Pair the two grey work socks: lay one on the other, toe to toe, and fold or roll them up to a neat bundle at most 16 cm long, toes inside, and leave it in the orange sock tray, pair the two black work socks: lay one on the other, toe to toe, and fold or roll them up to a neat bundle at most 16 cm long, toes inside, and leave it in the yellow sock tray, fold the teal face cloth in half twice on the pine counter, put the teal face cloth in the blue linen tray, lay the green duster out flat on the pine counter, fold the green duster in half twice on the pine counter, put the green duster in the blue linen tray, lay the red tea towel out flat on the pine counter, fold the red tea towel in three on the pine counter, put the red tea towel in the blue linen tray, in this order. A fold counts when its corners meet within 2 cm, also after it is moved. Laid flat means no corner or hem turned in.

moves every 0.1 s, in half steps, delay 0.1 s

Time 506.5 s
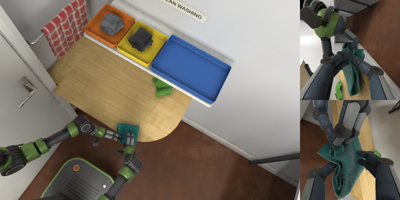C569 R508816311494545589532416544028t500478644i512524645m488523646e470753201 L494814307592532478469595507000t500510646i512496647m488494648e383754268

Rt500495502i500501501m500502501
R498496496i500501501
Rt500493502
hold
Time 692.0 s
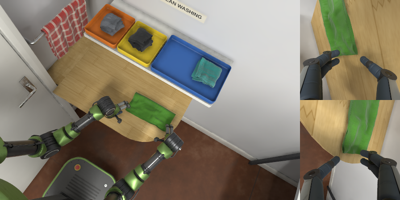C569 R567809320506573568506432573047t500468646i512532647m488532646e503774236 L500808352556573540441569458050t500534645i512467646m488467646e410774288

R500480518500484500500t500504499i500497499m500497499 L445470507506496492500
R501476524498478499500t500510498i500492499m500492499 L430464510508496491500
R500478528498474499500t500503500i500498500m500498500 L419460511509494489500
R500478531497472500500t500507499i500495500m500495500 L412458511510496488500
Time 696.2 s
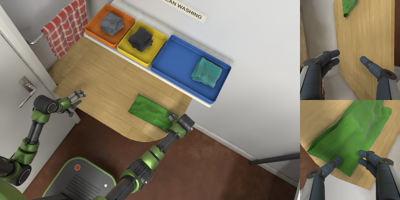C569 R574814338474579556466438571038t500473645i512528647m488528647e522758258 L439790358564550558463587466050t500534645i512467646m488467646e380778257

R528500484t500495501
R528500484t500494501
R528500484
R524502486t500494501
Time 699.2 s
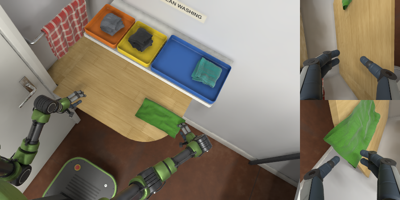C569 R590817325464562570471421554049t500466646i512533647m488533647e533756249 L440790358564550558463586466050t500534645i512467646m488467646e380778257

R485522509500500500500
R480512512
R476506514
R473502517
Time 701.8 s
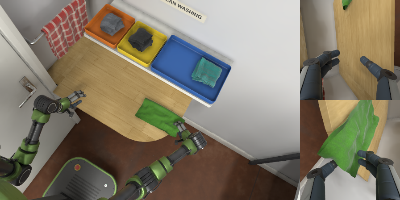C569 R584817329464561570471421554032t500476645i512524646m488525646e529758249 L440790358564550558463586466050t500534645i512467646m488467646e380778257

R499504494t500504500i500496500m500496500
R499502494t500504500i500495500m500495500
R499502494t500503499i500498499m500498499
R501504496t500507497i500494498m500494498
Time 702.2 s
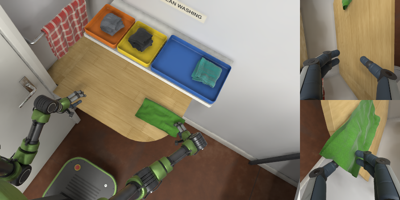C569 R584818329464561570471421554025t500479645i512521647m488521646e529758249 L440790358564550558463586466050t500534645i512467646m488467646e380778257

R501504496t500504500i500496500m500496500
R501504496t500502501
R499504494t500501502i500498501m500498501
R499504494t500503501i500496501m500496501
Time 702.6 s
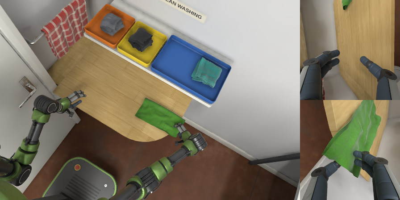C569 R584819328464561570471421554016t500484645i512516646m488516646e529758249 L440790358564550558463586466050t500534645i512467646m488467646e380778257

R499504494t500504500i500496500
R501504493t500505500i500495500m500495500
R501504493t500505500i500495500m500494500
R501504496t500505500i500495500m500494500
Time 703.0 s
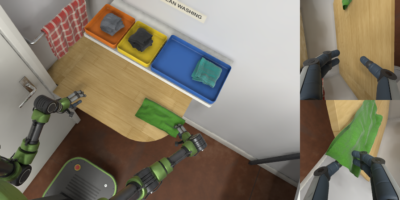C569 R585820327464561570471421554007t500488645i512511647m488512647e529758249 L440790358564550558463586466050t500534645i512467646m488467646e380778257

R500502497t500505500i500495500m500494500
Rt500505500i500495500m500494500
Rt500505500i500494500m500493500
Rt500506499i500493499m500493499
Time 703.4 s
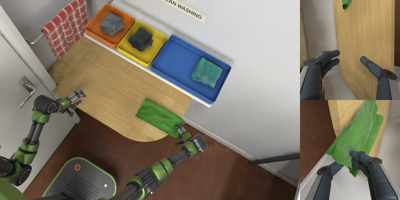C569 R585820327464561570471421554000t500492646i512509648m488507648e530758249 L439790358564550558463586466050t500534645i512467646m488467646e380778257

Rt500506497i500494497m500494497
Rt500513494i500488495m500489495
Rt500519490i500484492m500484492
Rt500519490i500483492m500483492
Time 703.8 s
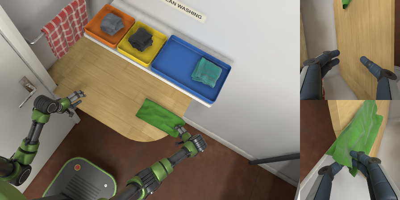C569 R585820327464561570471421554000t500493646i512508648m488506648e530758249 L439790358564550558463586466050t500534645i512467646m488467646e380778257

hold
Ri500484493
hold
R497498497498500499500
R497492497498500496500
R496484499496500492500
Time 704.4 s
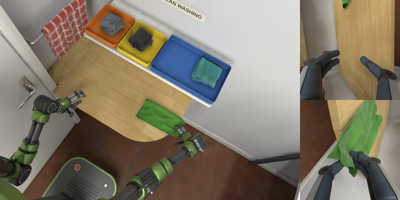C569 R585820327464561570471421554000t500494646i512506647m488506648e530758249 L439790358564550558463586466050t500534645i512467646m488467646e380778257

R494472501493500487500
R490460502491500482500
R486450504488500477500
R484444507487500474500
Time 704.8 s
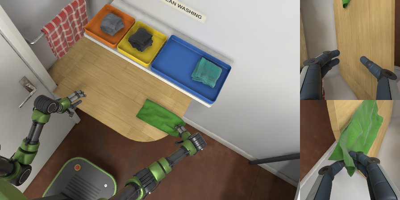C569 R585817327467565568467424557000t500494646i512505647m488506648e527760248 L440790358564550558463586466050t500534645i512467646m488467646e380778257

R480442509486500473500
R476442511486500473500
R470444514484500472500
R466444516486500470500
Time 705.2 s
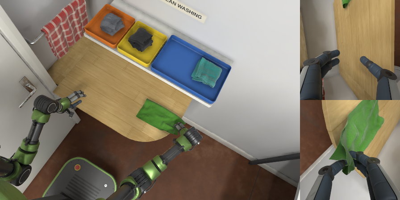C569 R582809328477574563457434562000t500494646i512505647m488506648e521763249 L439790358564550558463586466050t500534645i512467646m488467646e380778257

R462448518486500470500
R458452520486500473500
R457454522486500473500
R453458523486500473500
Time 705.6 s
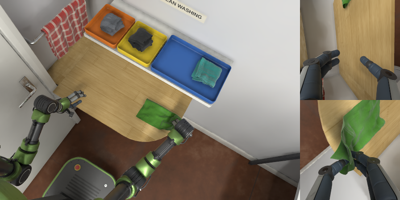C569 R576800331491582556447448567000t500494646i512505647m488506648e514766251 L439790358564550558463586466050t500534645i512467646m488467646e380778257

R451462525486500473500
R449466525486500473500
R447470527486500473500
R445474527486498473500
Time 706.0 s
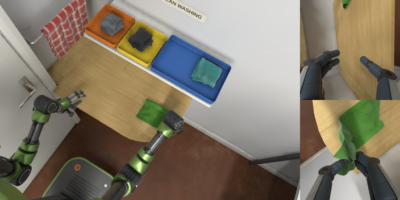C569 R569794335504587549440462571000t500494646i512505647m488506648e508767254 L439790358564550558463586466050t500534645i512467646m488467646e380778257

R443478529487498471500
R443482529486500473500
R442486530486500473500
R442490530486500473500
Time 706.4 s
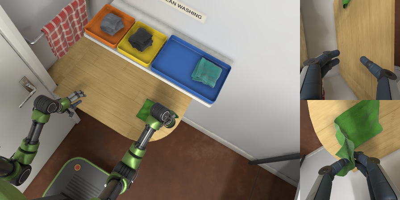C569 R562792339515589544436475572000t500494646i512505647m488506648e503767256 L439790358564550558463586466050t500534645i512467646m488467646e380778257

R442496530486500473500
R440500529487500471500
R440504529487500471500
R440508529486500473500
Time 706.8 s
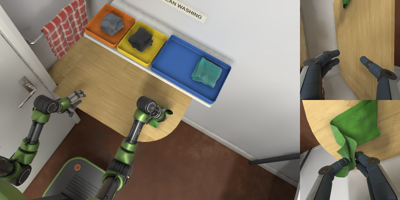C569 R552791344530588536433492574000t500494646i512505647m488506648e496767260 L439790358564550558463586466050t500534645i512467646m488467646e380778257

R443510529486500473500
R445514527486500473500
R446518526486498473500
R446524526487498471500
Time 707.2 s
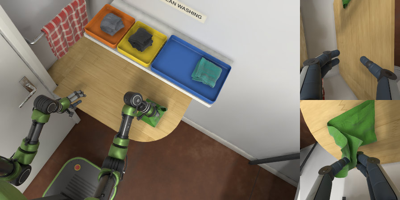C569 R544793349543586529433508574000t500495646i512505647m488506648e490765263 L439790358564550558463586466050t500534645i512467646m488467646e380778257

R449528525487498471500
R451532525487500471500
R455534523486500473500
R461538520486500473500
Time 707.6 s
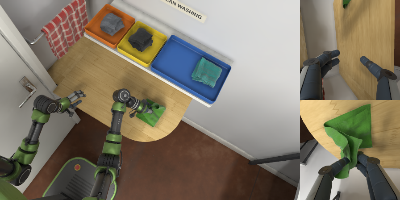C569 R537796352554581524435522573000t500495646i512505647m488506648e486764266 L439790358564550558463586466050t500534645i512467646m488467646e380778257

R466536516487500474500
R473534511488500477500
R478528508490500481500
R486522504493500487500
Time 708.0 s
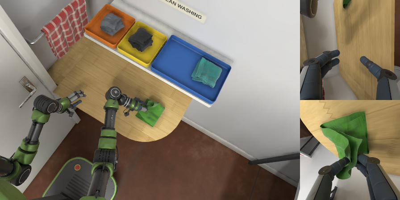C569 R532802355565574518439536571000t500495646i512505647m488506648e482761271 L439790358564550558463586466050t500534645i512467646m488467646e380778257

hold
R496506499
hold
hold
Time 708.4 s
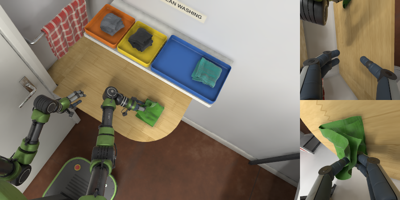C569 R530805356569570516442542570000t500495646i512505647m488506648e481759274 L439790358564550558463587466050t500534645i512467646m488467646e380778257

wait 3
R503498497
hold
hold
R501498498
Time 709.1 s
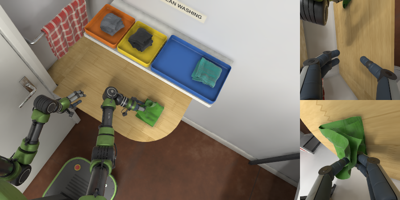C569 R530805356569570516442542570000t500495646i512505647m488506648e481759274 L439790358564550558463587466050t500534645i512467646m488467646e380778257

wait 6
R500500497
R500504497
R501508498
R503512497
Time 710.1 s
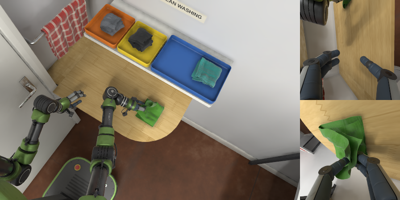C569 R530805356569570516442542570000t500495646i512505647m488506648e481759274 L439790358564550558463587466050t500534645i512467646m488467646e380778257

R503514497
R503516497
R503518497
R503518497
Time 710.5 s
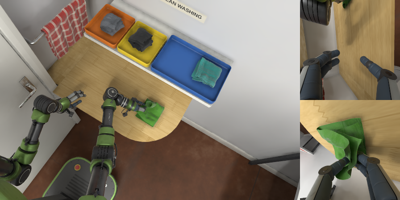C569 R531808356569570516442542570000t500495646i512505647m488506648e481758274 L439790358564550558463587466050t500534645i512467646m488467646e380778257

R501518498
R501518498
R500518497
R501516496
